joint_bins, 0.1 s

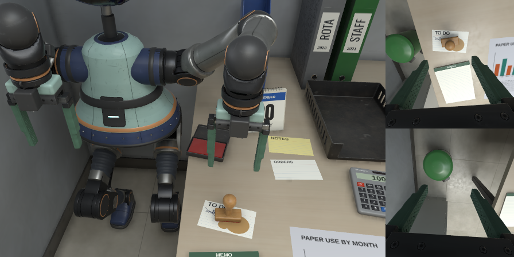R joints 134 -15 -135 28 -23 107 -145, 483 6 228, 0 0 -100, 0 100 0, 80. L joints -36 141 42 65 129 -100 9, 475 361 186, -1 -1 -100, 6 100 -1, 80. Torso joints 91. Camera 937 313 636, -78 -6 -62, -8 100 0

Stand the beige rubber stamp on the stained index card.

128 128 128 128 128 128 128 255 128 128 128 127 128 127 128 254 128
